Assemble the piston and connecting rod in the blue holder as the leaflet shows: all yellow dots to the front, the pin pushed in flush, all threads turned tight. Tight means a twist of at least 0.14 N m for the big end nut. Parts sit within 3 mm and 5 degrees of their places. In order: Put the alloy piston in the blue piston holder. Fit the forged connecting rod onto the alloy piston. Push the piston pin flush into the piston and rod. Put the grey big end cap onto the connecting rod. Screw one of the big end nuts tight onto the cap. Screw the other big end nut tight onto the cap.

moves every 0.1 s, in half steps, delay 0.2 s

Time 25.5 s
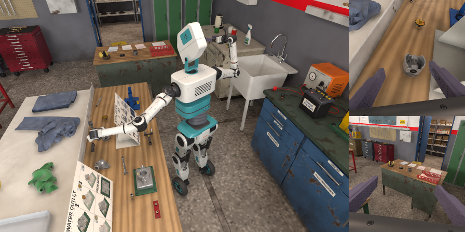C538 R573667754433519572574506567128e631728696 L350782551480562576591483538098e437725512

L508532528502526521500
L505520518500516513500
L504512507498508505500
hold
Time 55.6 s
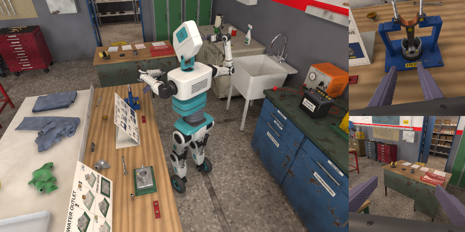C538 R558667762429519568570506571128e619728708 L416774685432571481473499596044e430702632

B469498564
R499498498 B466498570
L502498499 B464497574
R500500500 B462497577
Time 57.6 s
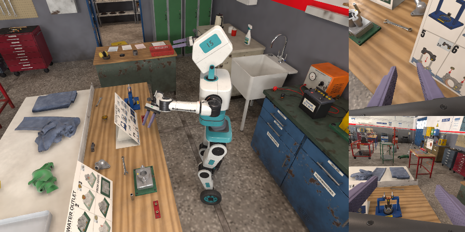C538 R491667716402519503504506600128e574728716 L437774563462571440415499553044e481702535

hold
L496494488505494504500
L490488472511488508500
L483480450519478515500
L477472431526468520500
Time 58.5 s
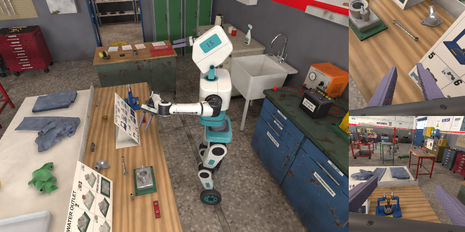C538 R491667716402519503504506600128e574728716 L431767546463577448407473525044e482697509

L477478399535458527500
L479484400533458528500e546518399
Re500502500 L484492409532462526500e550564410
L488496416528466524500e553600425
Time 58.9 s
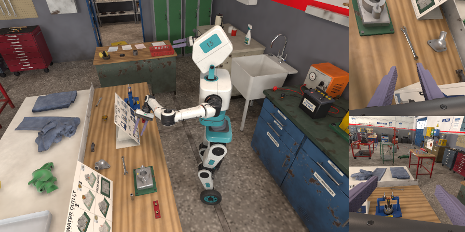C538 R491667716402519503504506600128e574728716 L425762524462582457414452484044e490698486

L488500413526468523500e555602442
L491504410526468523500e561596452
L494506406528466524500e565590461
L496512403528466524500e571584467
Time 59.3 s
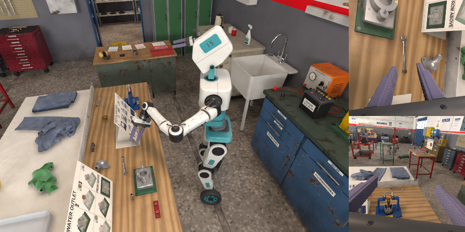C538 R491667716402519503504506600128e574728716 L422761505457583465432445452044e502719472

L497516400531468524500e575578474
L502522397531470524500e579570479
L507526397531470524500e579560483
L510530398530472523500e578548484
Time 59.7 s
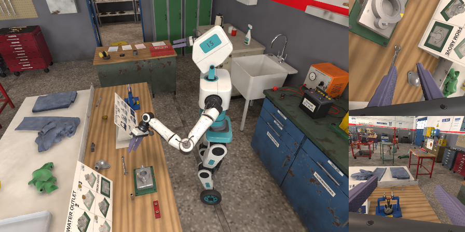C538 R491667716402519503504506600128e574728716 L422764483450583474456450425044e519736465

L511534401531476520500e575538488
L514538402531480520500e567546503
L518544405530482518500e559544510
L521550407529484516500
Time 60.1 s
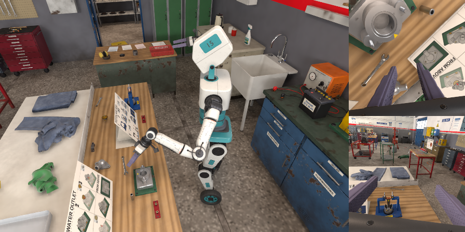C538 R491667716402519503504506600128e574728716 L424771461441579483479465408044e535746463

L524548408528486515500
L526552412527488513500
L527552418524490512500
L524544433520494508500
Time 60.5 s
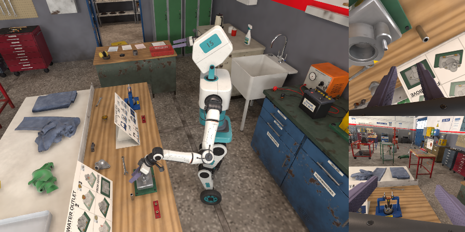C538 R491667716402519503504506600128e574728716 L429781441433574494493486401044e544751465

L518534452514496506500
L508516473
L503506494503498501500
hold
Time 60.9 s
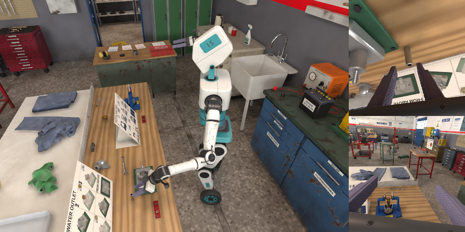C538 R491667716402519503504506600128e574728716 L433790428429570502497500400044e545752465

L500500500
hold
L498502501
L489510501
L480522501499500498500
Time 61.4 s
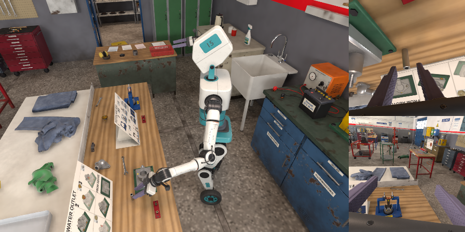C538 R491667716402519503504506600128e574728716 L433791428429570502498500400044e545752465

L479528502
L478528500
L479524502
L480518501
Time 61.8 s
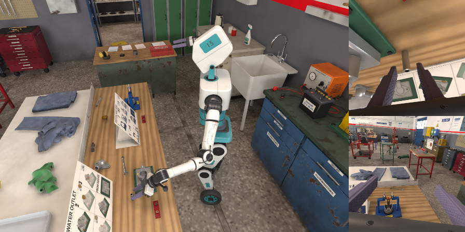C538 R491667716402519503504506600128e574728716 L430795428430571502498500400044e540752467

L489510501
hold
hold
L500500500500500500460
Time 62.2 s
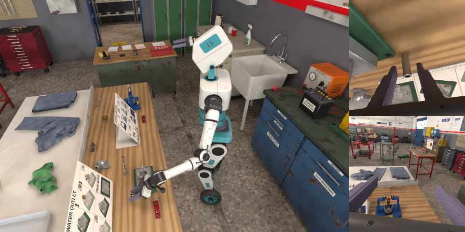C538 R491667716402519503504506600128e574728716 L426799428430571502498500400044e537752467

L500500500500500500460
L500500500500500500460
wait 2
L500500500500500500478
hold
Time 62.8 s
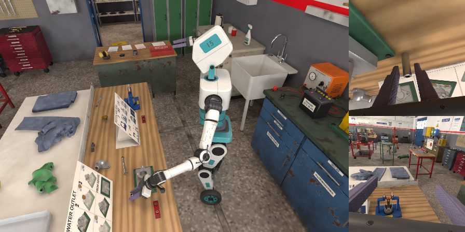C538 R491667716402519503504506600128e574728716 L426799428430571502498500400017e537752467

hold
L500496500
L498478501
L495456507499504503500
L479444529496514505500
L463442554493526508500
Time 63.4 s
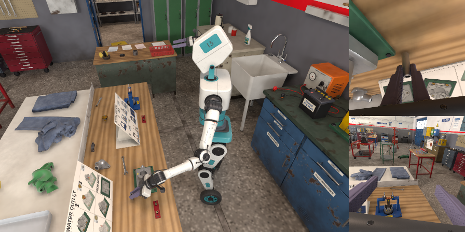C538 R491667716402519503504506600128e574728716 L426795429429571502497500400016e538751466

L453446574489534510500
L448448586486538512500
L454450594485540510500
L464452600483540507500
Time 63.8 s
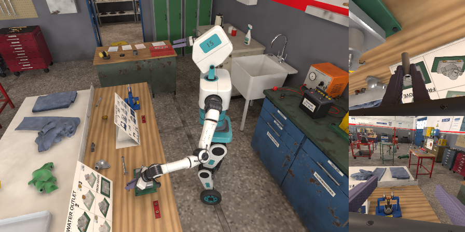C538 R491667716402519503504506600128e574728716 L416782444426566513474490404016e533749467

L474456602482540505500e471494509
L482458604481542503500e469492510
L492462606479542500500e471488506
L504466606476542497500e474486502
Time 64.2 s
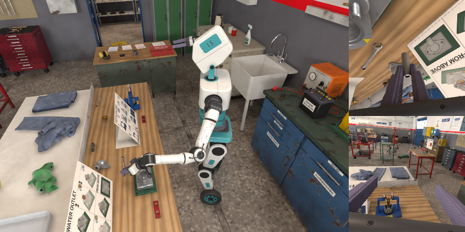C538 R491667716402519503504506600128e574728716 L410772466430567527447477419016e527747468

L513472606473542496500e475486504
L522476606470542495500
L530482604469542492500
L538488602466540491500
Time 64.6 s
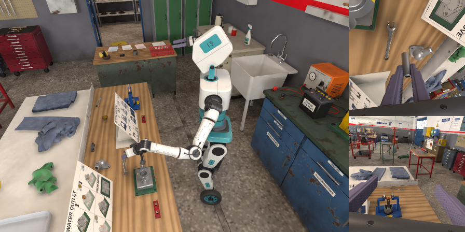C538 R491667716402519503504506600128e574728716 L412766487440573532427465442016e521744469

L545496598461538491500
L552504595460538492500
L558510589457536491500
L561516586453536488500
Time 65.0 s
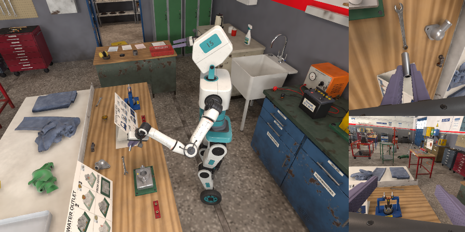C538 R491667716402519503504506600128e574728716 L421765509454585525412459477016e515741472

L563522582451534489500
L563526577448530491500e449476536
L564530570443528491500e441458538
L560530563442526492500e436458554
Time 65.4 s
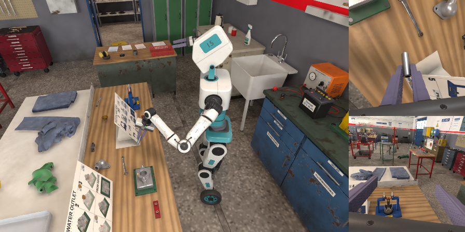C538 R491667716402519503504506600128e574728716 L435769527464593502408464516016e505738479

L553528554447520494500e440464566
L545524547453516497500e443456568
L539520545456512498500e439428577
L538516543455510496500e438410598
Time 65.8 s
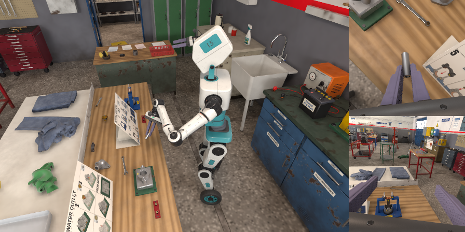C538 R491667716402519503504506600128e574728716 L447775540465588469412480543016e492729493

L535512536456508498500e451416609
L526508525468504499500e472442589
L517506516479502500500e488468558
Le495486530
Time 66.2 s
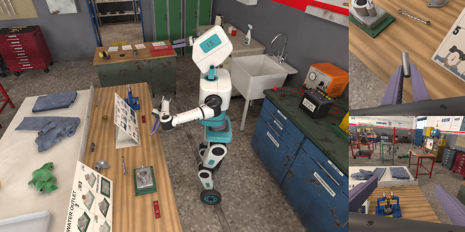C538 R491668716402519503504506600128e574728716 L454778549461574445416496554016e481712514

hold
hold
hold
B501500499
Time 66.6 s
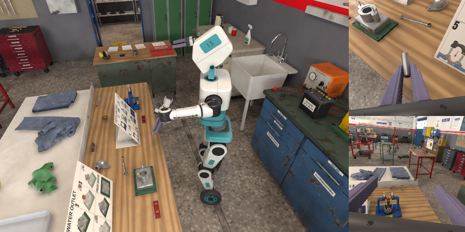C538 R491667716402519503504506600128e574728716 L456778550462571440416500554016e481711518

B505500492
B510500482
B517500470
R499502503 L499500503 B523499460
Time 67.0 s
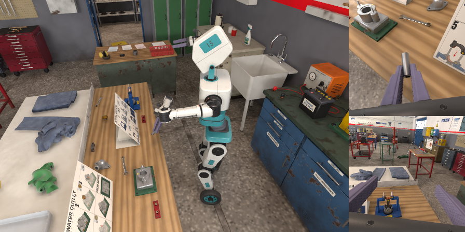C538 R492667717402519504506506600128e575728717 L454778552460571441417499555016e477711520

B529498450
R501502502 L499500503 B534498441
R501500502 L499500503 B538498434
R501500502 L499500503498502501500 B541498429
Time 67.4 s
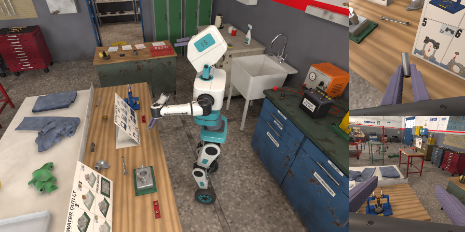C538 R502667732404519520521506598128e583728718 L438778575452571448426500568016e457711538

B543497425
B544497423
B544497423
B543497424
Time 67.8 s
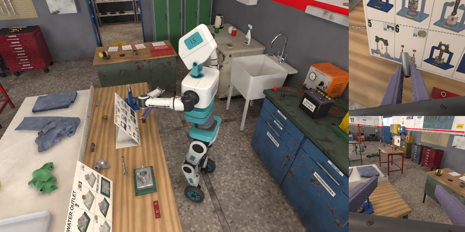C538 R517667747410519538540506591128e595728717 L423778606442570459442500581016e432711571

B542497426
B540497431
B536497438
B531498445
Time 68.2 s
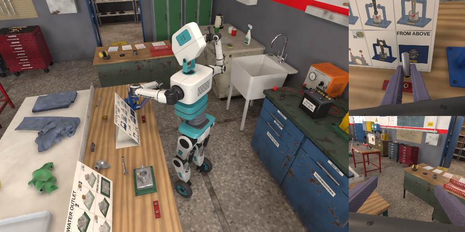C538 R538667761421519558560506580128e607728714 L415778644434570473462500592016e416711608

B526499454
R499498498 L501498497 B520500464
B514500475
B508500486
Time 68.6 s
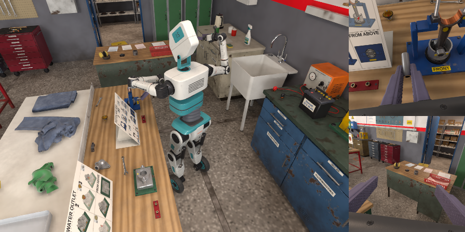C538 R554667767431519570572506570128e614728710 L414778672431570483477500597016e410711633

R499500498 L498498496
hold
L499500498
hold
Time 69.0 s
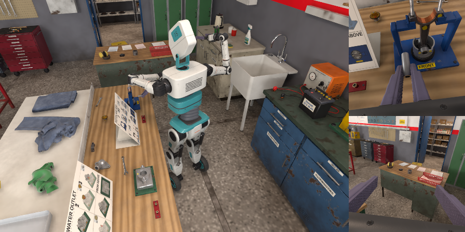C538 R557668768433519572574506567128e615728710 L414778678430570486480500598016e408711637

hold
L498518514505498493500e501494502
L499538532510496484500e502490504
L495552555510494481500
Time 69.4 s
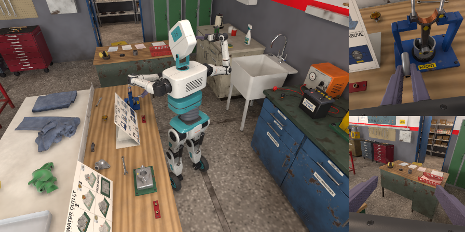C538 R557667768433519572574506567128e615728710 L414779678431571486480500598016e408710637

L491558568509494482500
L488548558500500500500
L482532539491504518500
L473524517491504521500
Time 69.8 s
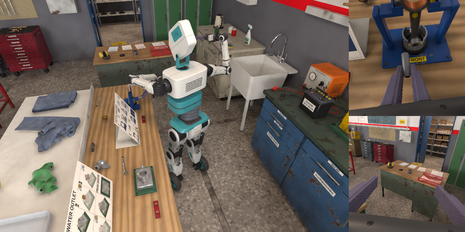C538 R557667768433519572574506567128e615728710 L412790690440579487475497597016e413714641

L460524501496504514500
L458524493498502505500
L462520493
L478510496
